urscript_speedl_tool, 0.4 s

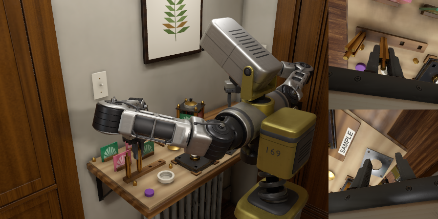R 336 518 1324, 0 100 0, 100 0 0, 48. L -115 598 1007, -1 100 0, 73 0 68, 16. Base. Camera 702, -1 37 93, 100 2 0

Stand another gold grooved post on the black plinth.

speedl(in_tool([0.000, 0.000, 0.000, 0.00, 0.00, 0.00]), a=5) # right
rq_move(143) # right
speedl(in_tool([-0.079, 0.099, -0.055, 0.00, 0.00, 0.00]), a=5) # left
rq_move(232) # left
set_base([0.000, 0.000, 0.000])
